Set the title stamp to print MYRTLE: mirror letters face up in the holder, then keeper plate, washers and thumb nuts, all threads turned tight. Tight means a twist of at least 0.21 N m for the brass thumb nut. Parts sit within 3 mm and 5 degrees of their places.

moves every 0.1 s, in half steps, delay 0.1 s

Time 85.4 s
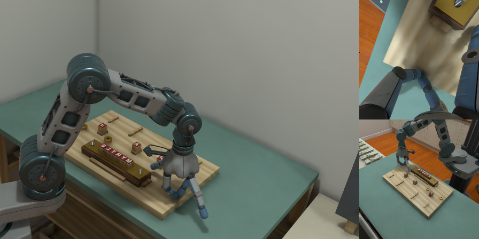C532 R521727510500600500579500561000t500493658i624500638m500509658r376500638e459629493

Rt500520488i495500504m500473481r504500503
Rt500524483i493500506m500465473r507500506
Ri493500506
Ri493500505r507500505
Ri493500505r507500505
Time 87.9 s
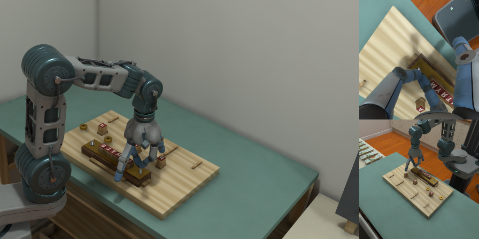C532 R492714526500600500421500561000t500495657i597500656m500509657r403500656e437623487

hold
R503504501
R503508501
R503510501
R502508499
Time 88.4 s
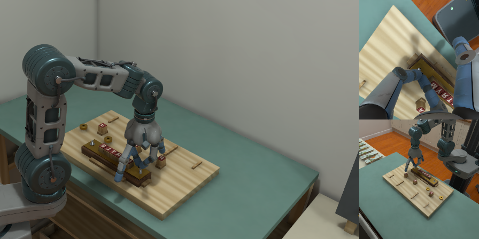C532 R492715526500600500421500562000t500495657i597500656m500509657r403500656e438623487

R500508500
R500508500
R500508500
R499506498
R499504498
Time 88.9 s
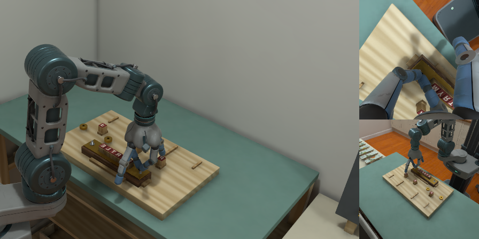C532 R492717526500600500421500562000t500495657i597500656m500509657r403500656e439623488

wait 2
Rt500520486i503500499m500469476r497500499
Rt500507493i513500493m500484488r488500494
Rt500490500i521500487m500504498r478500487
Rt500487501i519500487m500512501r481500487
Rt500487502i514500490m500512502r486500490
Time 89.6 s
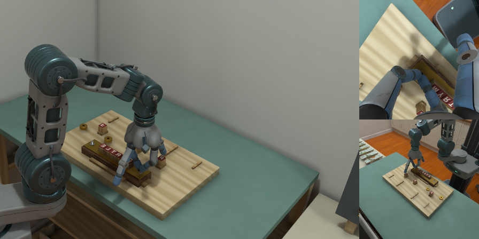C532 R492718526500600500421500562000t500490656i612500648m500509655r388500648e439623488

Ri509500492r491500493
hold
hold
R500492500r498500498
R500480500
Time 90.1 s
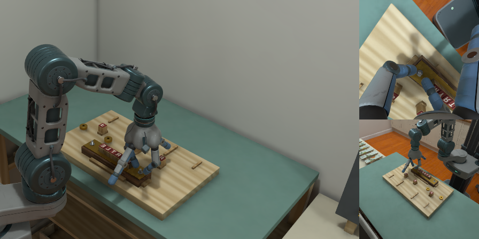C532 R492718526500600500421500562021t500480657i624500639m500520658r377500639e439623487

R500470500
R500468500
R500476500
R500488500
hold
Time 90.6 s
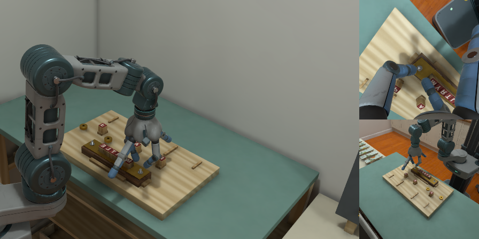C532 R492711526500600500421500562022t500480657i624500638m500520658r376500638e437623486

hold
hold
Rt500496501i499500501m500504501r501500501
Rt500479506i492500507m500521506r508500507
Rt500456506i481500514m500547506r519500514
Rt500442501i474500516m500562500r526500517
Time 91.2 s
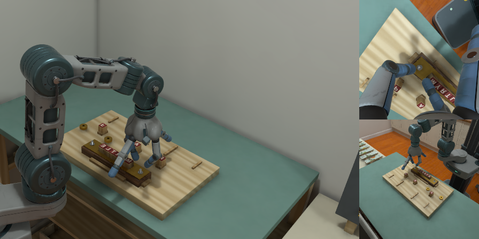C532 R492711526500600500421500562045t500467662i620500642m500531661r380500641e437623486

Rt500449494i477500513m500554494r524500513
Rt500469493
Rr507500503
hold
hold
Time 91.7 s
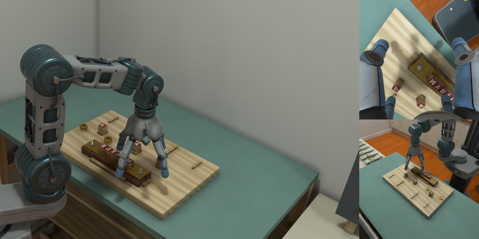C532 R492711526500600500421500562160t500407658i595500657m500592658r406500657e437623486

R489500512500496500500t500512500i487500500m500488500r513500500
R475502528500490500500r512500500
R454502554500482500500t500511500i489500500m500489500r511500500
R435502576500476500500t500511499i489500499m500490499r511500499
R424502588500474500500t500511500i489500500m500489500r511500500
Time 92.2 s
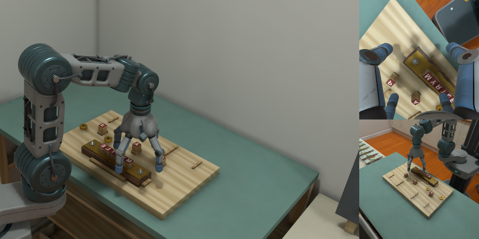C532 R486711534500600500416500554141t500420658i581500658m500580658r419500658e434623489

R419502592500472500500t500511500i489500500m500489500r511500500
R420502593500470500500t500512500i488500500m500488500r512500500
R418502594501470502500t500512500i488500500m500489500r512500500
R418502594501470502500t500512500i489500500m500489500r511500500
R419502592500470500500t500512500i488500500m500489500r512500500
